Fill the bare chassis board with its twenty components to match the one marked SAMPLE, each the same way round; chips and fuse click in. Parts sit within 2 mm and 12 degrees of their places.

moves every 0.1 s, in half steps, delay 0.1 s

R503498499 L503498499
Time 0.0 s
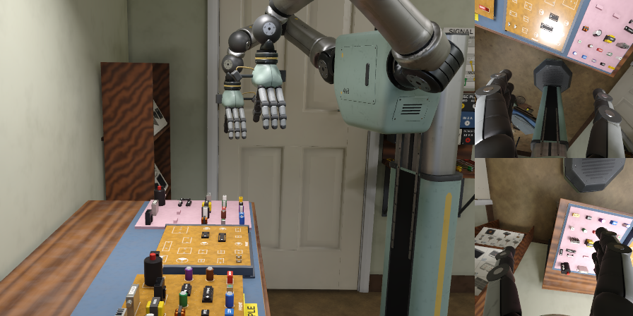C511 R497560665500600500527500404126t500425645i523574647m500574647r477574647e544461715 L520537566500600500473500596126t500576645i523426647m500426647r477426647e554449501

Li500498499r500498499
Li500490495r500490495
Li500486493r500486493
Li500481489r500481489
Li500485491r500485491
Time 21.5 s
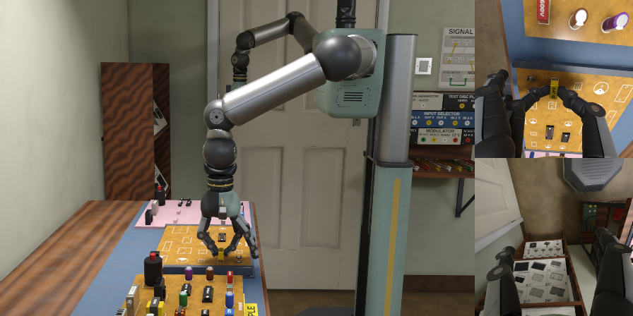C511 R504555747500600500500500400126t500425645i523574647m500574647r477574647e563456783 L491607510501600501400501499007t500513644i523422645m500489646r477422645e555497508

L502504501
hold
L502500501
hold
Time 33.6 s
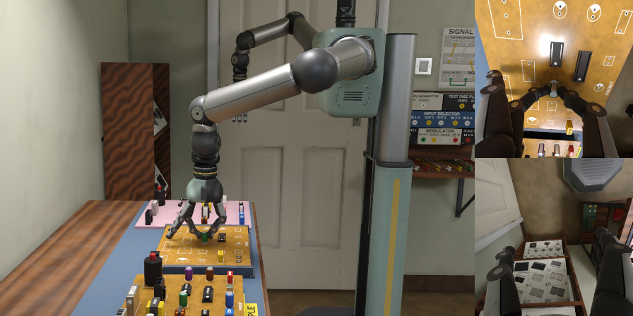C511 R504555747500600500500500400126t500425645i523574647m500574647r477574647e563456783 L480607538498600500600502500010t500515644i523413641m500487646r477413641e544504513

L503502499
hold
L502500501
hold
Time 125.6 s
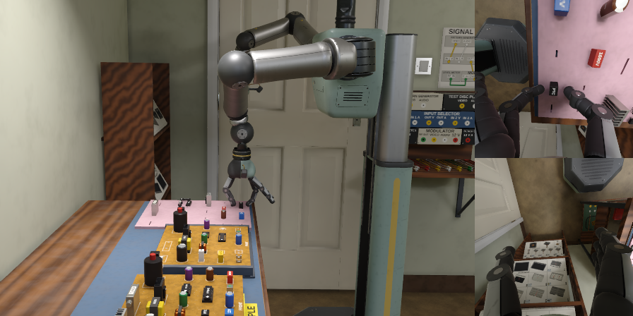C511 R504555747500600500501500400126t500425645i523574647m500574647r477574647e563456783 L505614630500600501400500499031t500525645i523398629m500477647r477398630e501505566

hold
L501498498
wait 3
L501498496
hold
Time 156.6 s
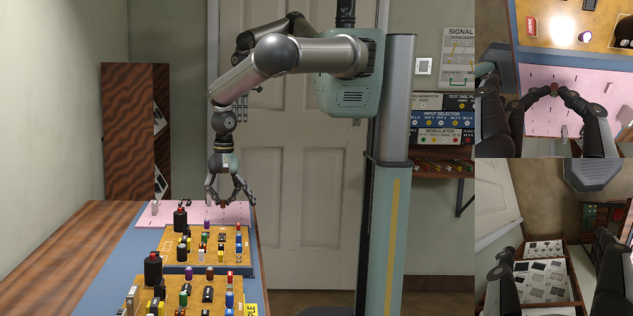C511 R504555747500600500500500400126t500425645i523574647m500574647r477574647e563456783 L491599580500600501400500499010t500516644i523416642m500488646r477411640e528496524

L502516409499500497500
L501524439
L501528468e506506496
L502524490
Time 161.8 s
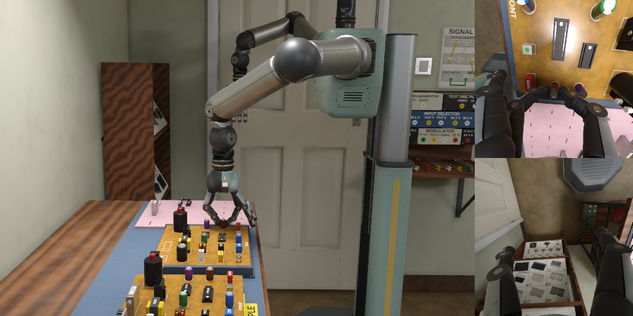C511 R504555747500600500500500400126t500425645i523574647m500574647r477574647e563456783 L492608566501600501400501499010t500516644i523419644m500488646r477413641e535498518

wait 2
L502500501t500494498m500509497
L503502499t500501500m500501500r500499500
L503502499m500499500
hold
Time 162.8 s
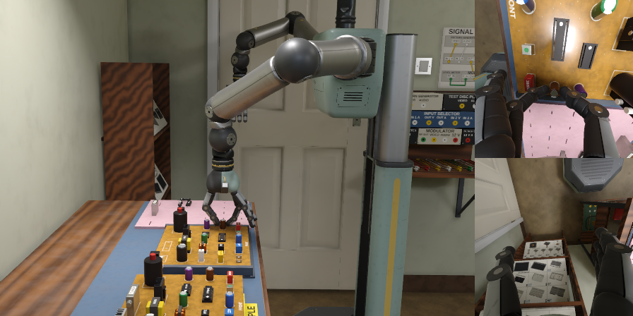C511 R504555747500600500500500400126t500425645i523574647m500574647r477574647e563456783 L492607566501600501400501499016t500519644i523419644m500485646r477413641e535498518

L498460516t500502500i500495497m500497500r500497498
L494446538t500501500i500487492m500497500r500494496
L486444574i500486492r500488491e453476534
L482456602500500500500t500501500i500487491m500498500r500492494e431476553
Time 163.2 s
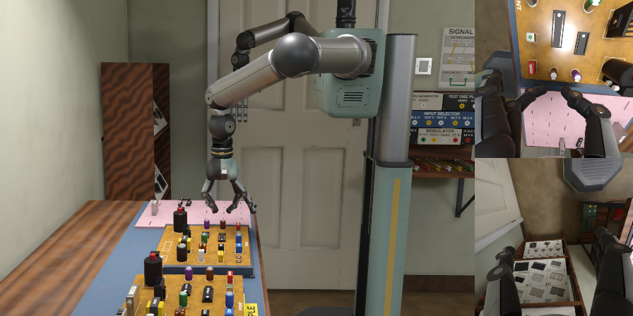C511 R504555747500600500500500400126t500425645i523574647m500574647r477574647e563456783 L490597574501600501400501499022t500521644i523409638m500481646r477408638e530494522

L477474621i500490492
L474490629499500502500i500493494r500496497
L476498630i500495496r500496497
L477498632r500496497e426506607
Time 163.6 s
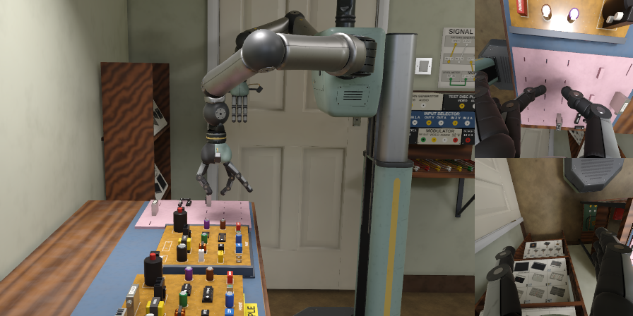C511 R503556747500600500500500400126t500425645i523574647m500574647r477574647e563455783 L484594602500600500400500499024t500521644i523399630m500480646r477403634e512494541

L478500630i500499499r500496496e435502612
L477504626r500496496
L480520612502502501500
L485542588i500497497
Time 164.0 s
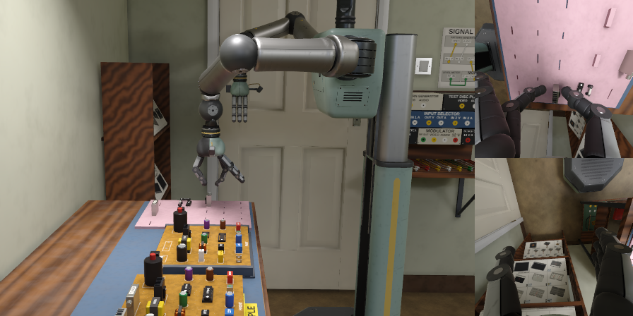C511 R504556748500600500501500400126t500425645i523574647m500574647r477574647e563456783 L479596630501600500400501499024t500522644i523400632m500480646r477399630e501496566

L491554552
L499556521501500503500
L500542504
L501522498
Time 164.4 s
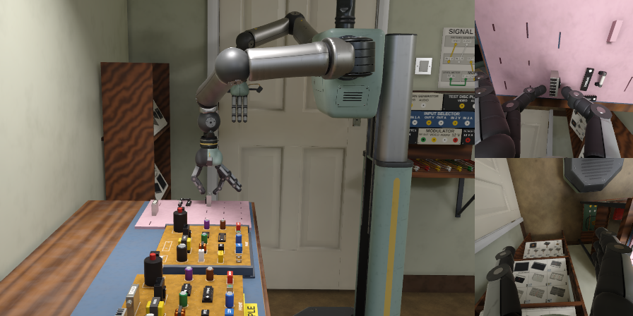C511 R504555747500600500501500400126t500425645i523574647m500574647r477574647e563456783 L478607638500600501400500499024t500522644i523399631m500480646r477398629e499504574

L503508497
hold
hold
L501498498
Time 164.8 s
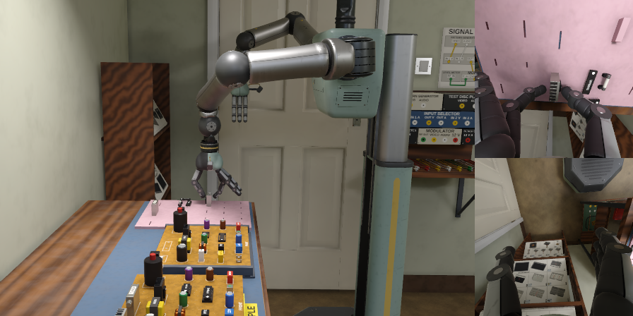C511 R504556747500600500500500400126t500425645i523574647m500574647r477574647e563456783 L478608638500600501400500499024t500522644i523399631m500480646r477398629e499505574

hold
hold
hold
L501498496
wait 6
Lt500498500i500498498m500503500
Lt500497500m500504500
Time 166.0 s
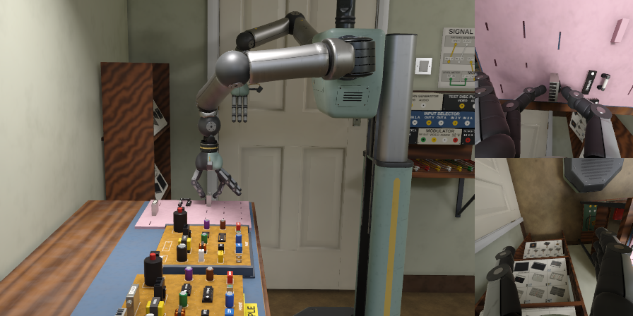C511 R504555747500600500500500400126t500425645i523574647m500574647r477574647e563456783 L478608637500600501400500499023t500521644i523399631m500480646r477398629e499504574

Lm500504500
Lt500497500m500504500
Lt500497500m500504500
Lt500497500m500504500
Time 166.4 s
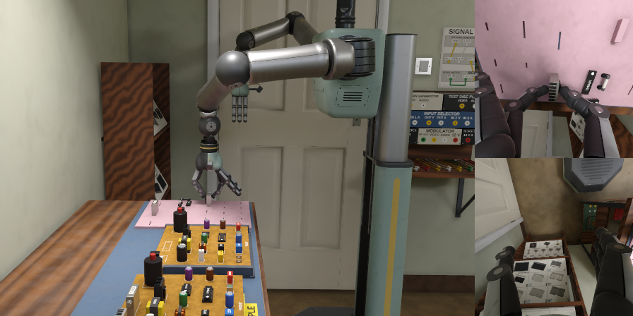C511 R504555747500600500500500400126t500425645i523574647m500574647r477574647e563456783 L478608637500600501400500499015t500518644i523400632m500485646r477398629e499504574

Lt500497501
Lt500501501m500501500
Lt500497499i500498499m500508497r500502502
Lt500492496i500502501m500515493r500505504
Lt500488495i500505504m500518492r500506505
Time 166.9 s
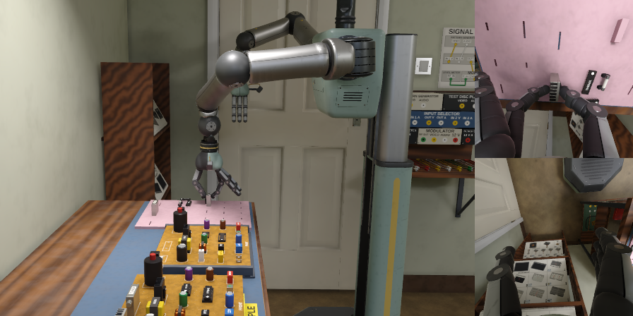C511 R504555747500600500500500400126t500425645i523574647m500574647r477574647e563456783 L478608637500600501400500499012t500517645i523400631m500488646r477399630e499504574

Li500506505r500506505
L503494499t500488495i500506505m500517492r500506505
L503488499i500507505r500507505
L500472494500498500500i500507505m500517493r500507504
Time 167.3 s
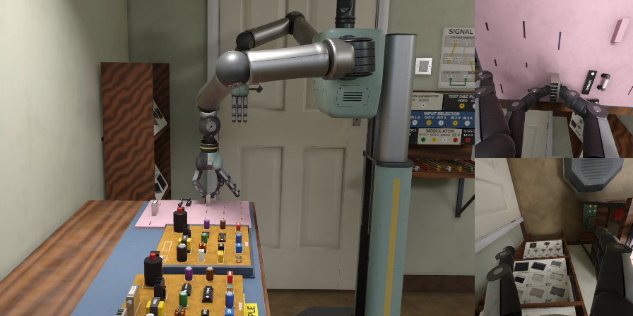C511 R504556747500600500500500400126t500425645i523574647m500574647r477574647e563456783 L478608638500600501400500499010t500516644i523406637m500488646r477406636e499504574

L500450487500492500500r500507504
L497434467500478500500i500504503r500507504
L493428438500458500500i500501501r500507504e511436447
L490428407500438500500i500499499r500507504e522416434
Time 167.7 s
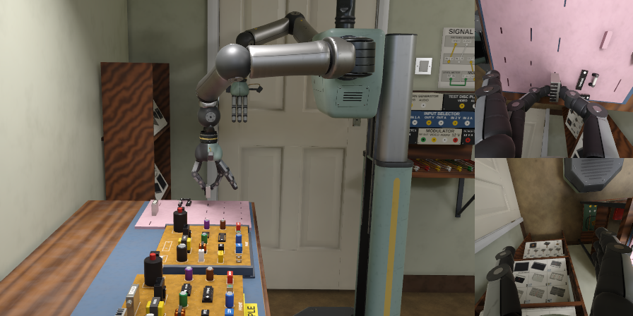C511 R504556748500600500500500400126t500425645i523574647m500574647r477574647e563456783 L477597632499600501401500487010t500516644i523412641m500488646r477415641e500495566

L487428386501422498500i500499499r500507503e536430415
L484436375501412498500e546442410
L484450375501412498500e547464419
L484468377498412499500e548488422
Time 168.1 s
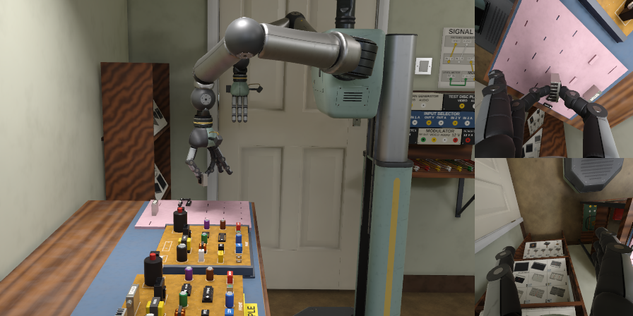C511 R504555747500600500501500400126t500425645i523574647m500574647r477574647e563456783 L473582608499600501426500433010t500516644i523415643m500488646r477422645e510482546

L484486377498412499500e546496434
L484496375500412500500e547492441
L483498379500412500500e545500446
L485498379500412500500e540510455
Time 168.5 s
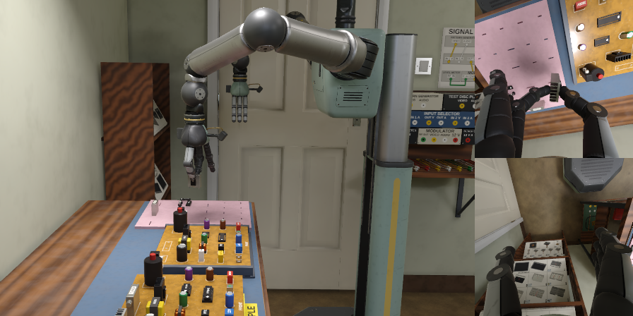C511 R504556747500600500500500400126t500425645i523574647m500574647r477574647e563456783 L469579581500600501484501401010t500516644i523416643m500488646r477423645e521481532

L483498379498414499500
L482498380498414499500
L482500380500412500500
L480500380499412502500
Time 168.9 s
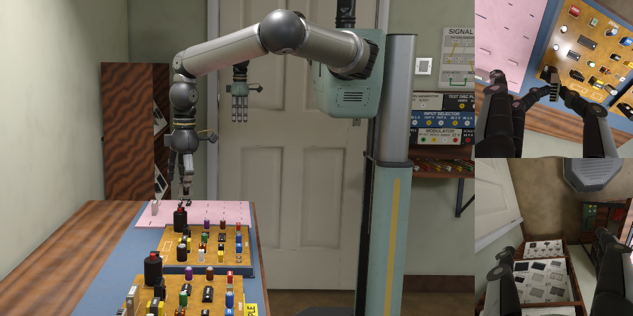C511 R504555747500600500500500400126t500425645i523574647m500574647r477574647e563456783 L465579554500600501550501413010t500516644i523416643m500488646r477423645e529485523

L480502382497414501500
L480512380497412501500e498516499
L480530382499414502500e489520507
L482548398499426502500
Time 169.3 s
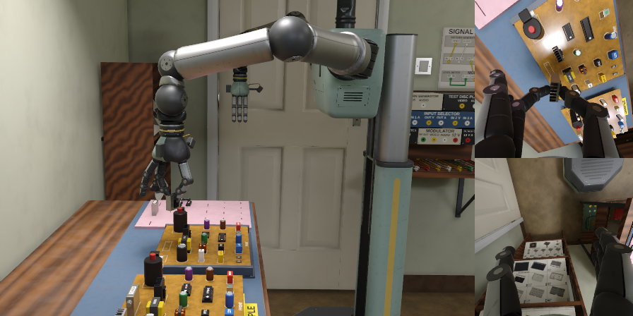C511 R504555747500600500501500400126t500425645i523574647m500574647r477574647e563456783 L460582527499600501593501463010t500516644i523416643m500488646r477423645e530488522

L486562422497444501500
L492566452497466501500
L497566480499484502500
L500550496499496502500
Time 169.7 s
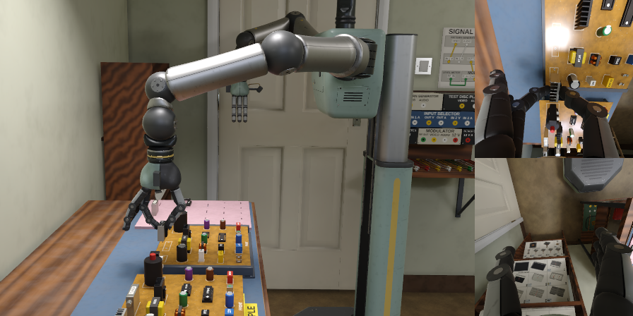C511 R503555747500600500501500400126t500425645i523574647m500574647r477574647e563456783 L457596512499600500600501500010t500516644i523416643m500488646r477423645e525498526

L502530501
L503514503
hold
hold
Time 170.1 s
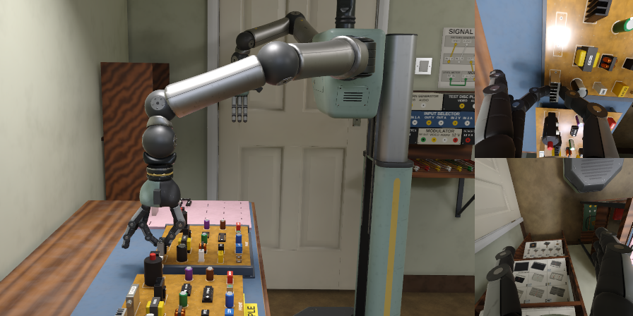C511 R504555747500600500501500400126t500425645i523574647m500574647r477574647e563456783 L456602512499600500600501500010t500516644i523416643m500488646r477423645e524500527

L502498501
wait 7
L503498503
hold
hold
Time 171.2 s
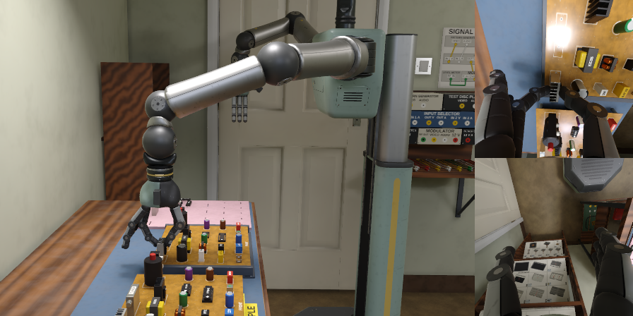C511 R504555747500600500500500400126t500425645i523574647m500574647r477574647e563456783 L456602512499600500600501500010t500516644i523416643m500488646r477423645e525500527

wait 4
L503498499
L501498498
L500500500
L502502501
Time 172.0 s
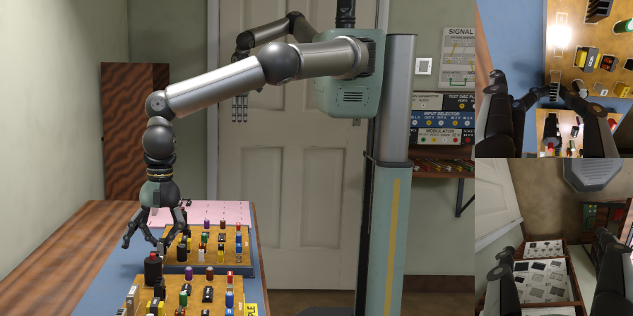C511 R504555747500600500500500400126t500425645i523574647m500574647r477574647e563456783 L456602512499600500600501500010t500516644i523416643m500488646r477423645e524500527

L502504501
L502504501
hold
L504504501
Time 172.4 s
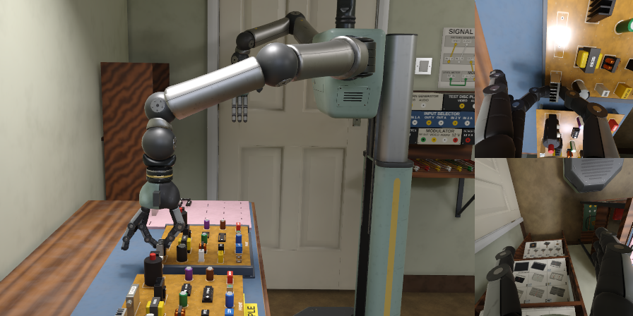C511 R504555747500600500500500400126t500425645i523574647m500574647r477574647e563456783 L456603512498600500600502500009t500515644i523416643m500488646r477423645e524501527

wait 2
L502498501
L503494499
L503494499
L502492501
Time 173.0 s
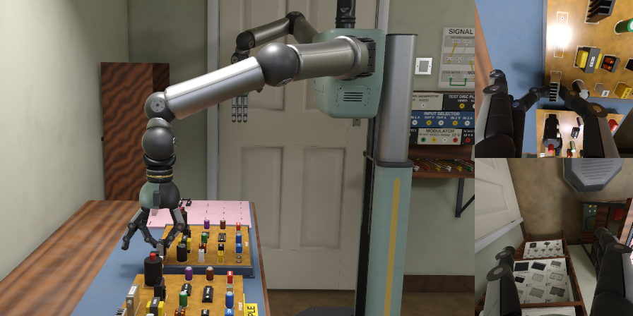C511 R503555747500600500500500400126t500425645i523574647m500574647r477574647e563456783 L456603512499600500600501500009t500515644i523416643m500488646r477423645e524501527

hold
hold
hold
hold
hold
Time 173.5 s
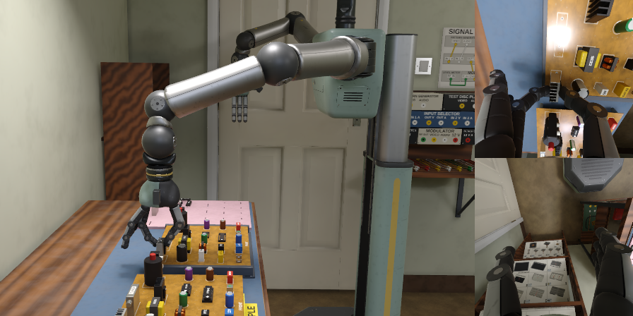C511 R504555747500600500500500400126t500425645i523574647m500574647r477574647e563456783 L456602512499600500600501500009t500515644i523416643m500488646r477423645e524500527

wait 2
L501498503
L501500503
L503502503
L504502501
L502502501
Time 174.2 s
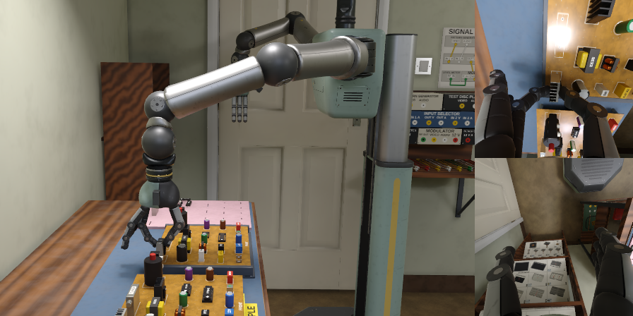C511 R504555747500600500500500400126t500425645i523574647m500574647r477574647e563456783 L456603512499600500600501500009t500515644i523416643m500488646r477423645e524501527

L502502501
L502502501
hold
hold
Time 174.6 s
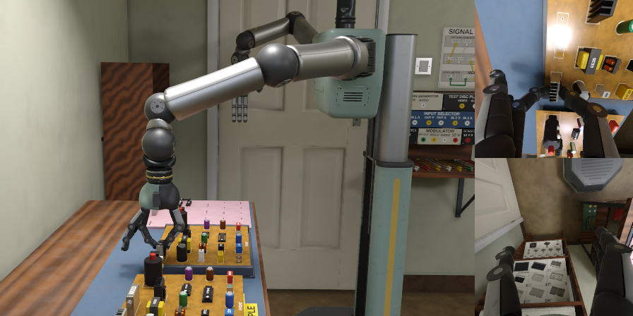C511 R504555747500600500500500400126t500425645i523574647m500574647r477574647e563456783 L456604512499600500600501500009t500515644i523416643m500488646r477423645e524501528

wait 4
Lt500494498i500498499m500509497
L502500501t500499500i500499500m500501500
Lt500501500m500499500
L504500501
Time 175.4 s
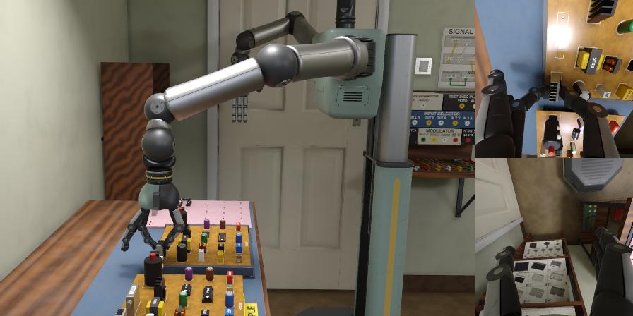C511 R504555747500600500500500400126t500425645i523574647m500574647r477574647e563456783 L456604512499600500600501500012t500516644i523415643m500487647r477423645e524502528

L504498501t500501499i500501500m500500499
L502496501t500501500i500499500m500499500r500498499
L502490501t500505500i500496498m500495500r500495498
L503480503
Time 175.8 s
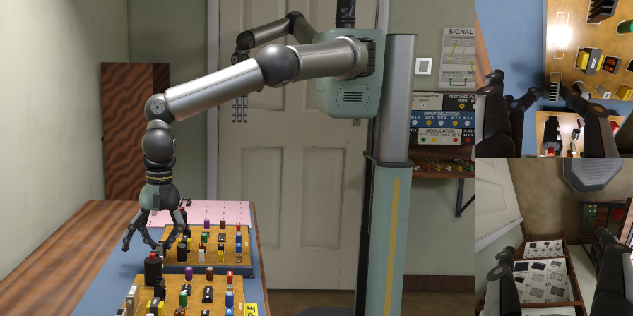C511 R504555747500600500500500400126t500425645i523574647m500574647r477574647e563456783 L456604512499600500600501500015t500518644i523415642m500485647r477422645e524501527

L502462511500508500500t500503500i500497498r500496498
L497448525500522500500i500493495m500498500r500488493
L495446547500542500500t500500501i500491493r500487492
L491452569500562500500i500493495m500499500r500487492
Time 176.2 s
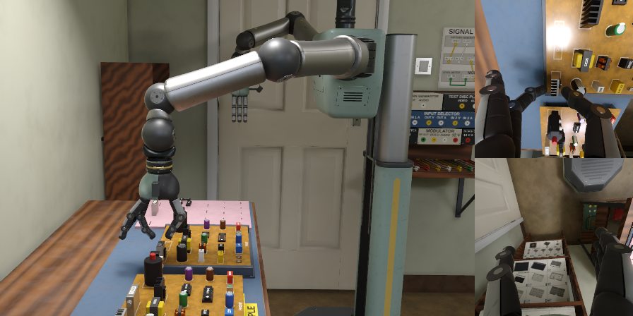C511 R504555747500600500500500400126t500425645i523574647m500574647r477574647e563456783 L455595516498600500599502488022t500521644i523410639m500481647r477412640e526495526

L488468583501576498500i500490492r500490493
L485486593501582498500r500492494
L487496593501584498500i500493494e469482531
L486498591500582500500e468482535
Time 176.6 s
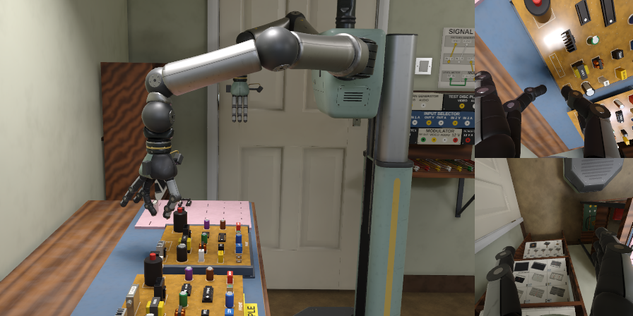C511 R504555747500600500500500400126t500425645i523574647m500574647r477574647e563456783 L452590535499600501577501436023t500521645i523400632m500480647r477399631e522491530

L483498592500584500500i500498498r500499499e463484544
L484498590500584500500i500498498
L483498592500584500500
L483498592500584500500i500497497r500498498
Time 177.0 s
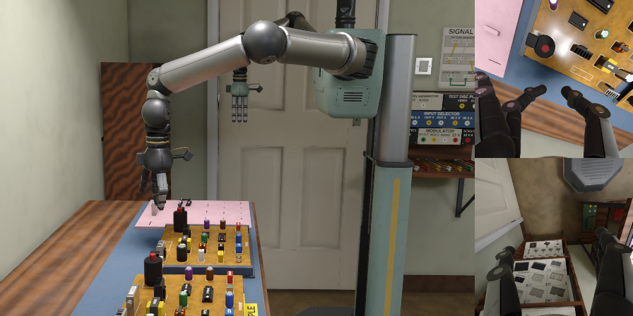C511 R504555747500600500500500400126t500425645i523574647m500574647r477574647e563456783 L449590555500600500522500403023t500521645i523400631m500480647r477399630e514487539

L481498591500582500500r500498498
L482498589500582500500
L481498591502584501500
L481498593502584501500
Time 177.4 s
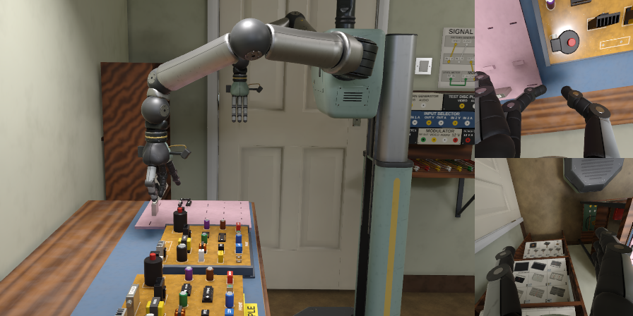C511 R504555747500600500500500400126t500425645i523574647m500574647r477574647e563456783 L444590575500600500460500408023t500521645i523400631m500480647r477399631e507485551

L481498593500584500500e467512571
L481498593500584500500
L482502589500582500500
L481506591502582501500e477512585
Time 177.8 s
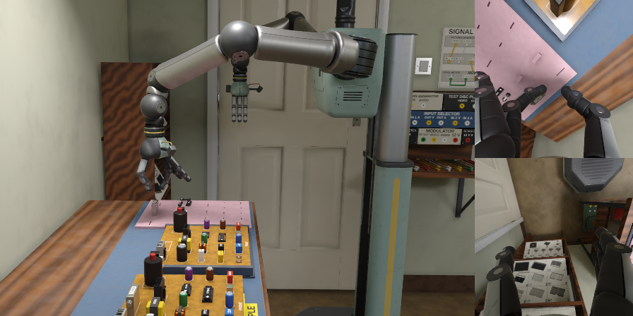C511 R504555747500600500500500400126t500425645i523574647m500574647r477574647e563456783 L440590596500600500413500451023t500521645i523400631m500480647r477399631e500486568

L487522576502568501500e483530575
L491540559499552502500e488542566
L494550534501532503500e492546544
Re494500500 L499552515502514501500e496550528
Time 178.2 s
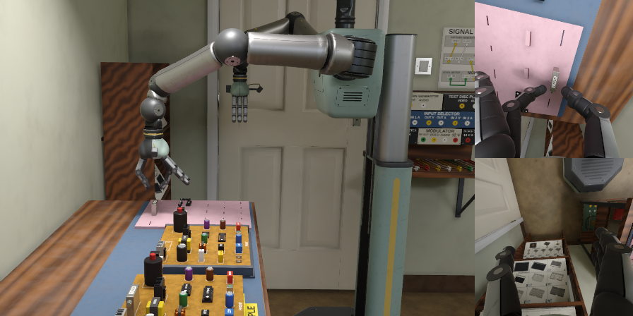C511 R504556748500600500500500400126t500425645i523574647m500574647r477574647e563455783 L436596612500600500400500496023t500521645i523400631m500480647r477399631e497493581

L501540503
L503522499
L501504498499500502500
hold
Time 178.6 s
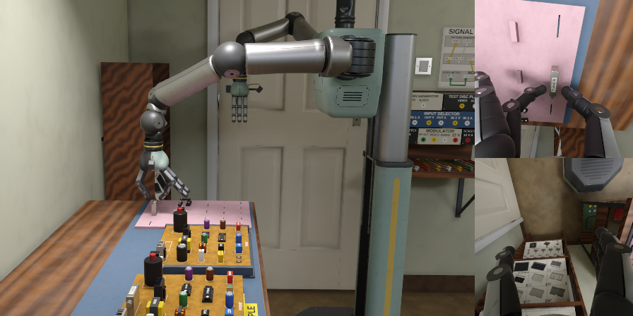C511 R504555747500600500501500400126t500425645i523574647m500574647r477574647e563456783 L436604613500600501400500499023t500521645i523400631m500480647r477399631e497498583

hold
hold
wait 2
L503498497
L504498495
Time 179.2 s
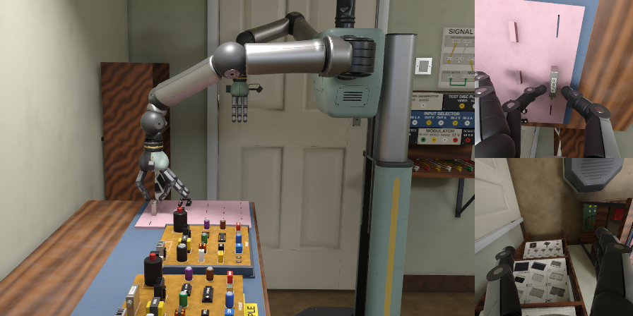C511 R504556747500600500500500400126t500425645i523574647m500574647r477574647e563456783 L436604613500600500400500500023t500521645i523400631m500480647r477399631e497498583

hold
hold
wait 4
L503504499
L503512497502500501500
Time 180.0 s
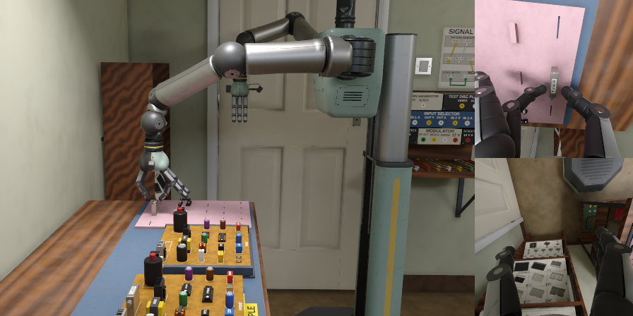C511 R504555747500600500500500400126t500425645i523574647m500574647r477574647e563456783 L436604613500600500400500500023t500521645i523400631m500480647r477399631e497498583

L503518497
L503522497
L504518500
L503508499
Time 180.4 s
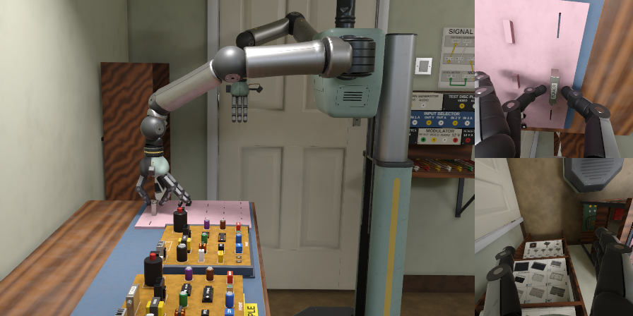C511 R504556747500600500500500400126t500425645i523574647m500574647r477574647e563456783 L436609613500600501400500500023t500521645i523400631m500480647r477399631e497501583

hold
L503500497
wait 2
Lt500498500i500498498m500502500r500498498
Lt500495500m500505500
Lt500495500m500505500
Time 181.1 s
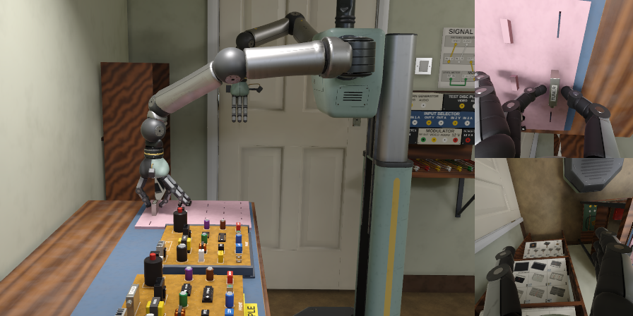C511 R504555747500600500501500400126t500425645i523574647m500574647r477574647e563456783 L436609612500600501400500500021t500520645i523400632m500481647r477400631e498502583

Lt500495500i500497497m500505500
hold
Lt500495499i500497498m500507498r500498498
Lt500490496i500500499m500515494r500501501
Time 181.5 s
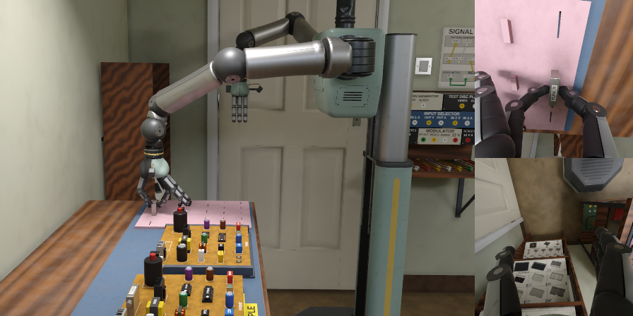C511 R504555747500600500500500400126t500425645i523574647m500574647r477574647e563456783 L436609612500600501400500500012t500516645i523401632m500486647r477400631e498502583

Lt500486493i500504503m500522489r500504503
L503496499t500487494i500506505m500520490r500506505
L503492499t500487495i500506505m500520491r500507505
L503482497t500487494i500507505m500521490r500507505
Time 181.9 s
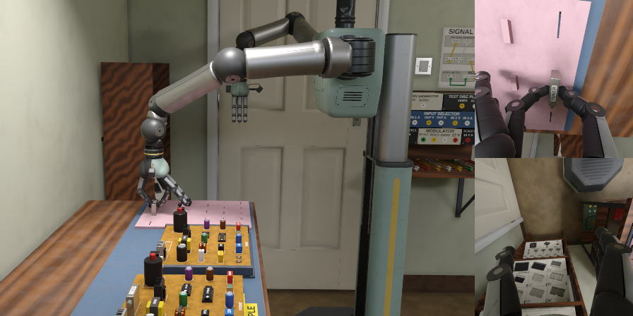C511 R504556747500600500500500400126t500425645i523574647m500574647r477574647e563456783 L436609613500600501400500500008t500514644i523404635m500488646r477405635e497501583

L505462491500494500500t500486494i500507505r500506504
L507444481500482500500i500507504r500506504
L511434464500462500500i500506504r500505503
L518434445500444500500
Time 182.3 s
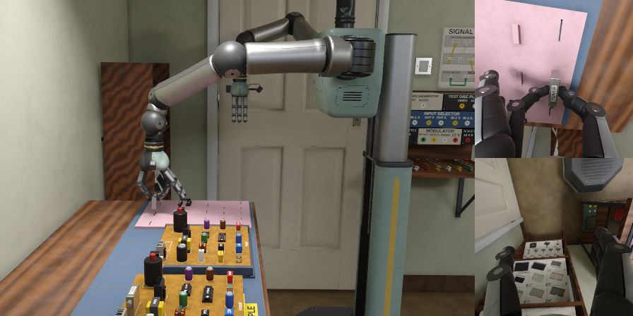C511 R504556747500600500501500400126t500425645i523574647m500574647r477574647e563456783 L437600610499600501401499490008t500514644i523413641m500488646r477412641e498495576

L523442432501428498500i500504502r500502501
L524456424501418498500i500502501r500502501
L524476424500416500500
L524492424500416500500i500502501r500503501e525506439
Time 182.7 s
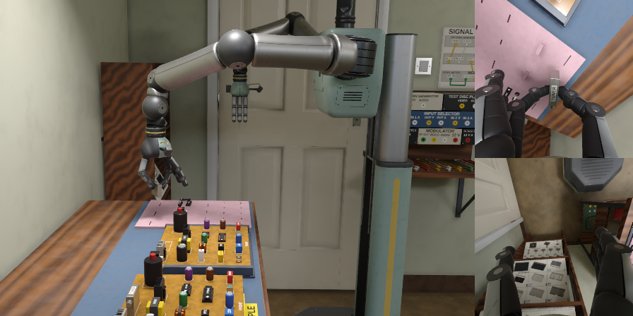C511 R504555747500600500501500400126t500425645i523574647m500574647r477574647e563456783 L441589595499600501422500438008t500514644i523417643m500488646r477416642e503492558

L526498424501416498500e523494449
L523498425501414498500r500503501e524494453
L523498427500416500500r500504502
L527502427499416497500e527506450
